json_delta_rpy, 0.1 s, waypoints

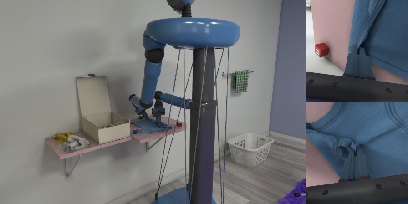R 327 -2 35, 0 0 -100, 37 93 0, 3. L 553 -47 28, 0 -57 -82, 0 82 -57, 4. Base. Camera -958 1027 556, 78 -59 -21, -61 -79 -1

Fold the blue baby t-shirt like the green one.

{"right": {"position": {"x": -0.1, "y": 3.0, "z": 0.0}, "rotation": {"roll": 0.3, "pitch": 0.0, "yaw": -0.1}, "grip": 0.14}, "left": {"position": {"x": 0.1, "y": 2.9, "z": 1.6}, "rotation": {"roll": -0.2, "pitch": 0.0, "yaw": 0.0}, "grip": 0.15}, "base": {"forward": 0.8, "left": 0.1, "turn_left": 0.0}}
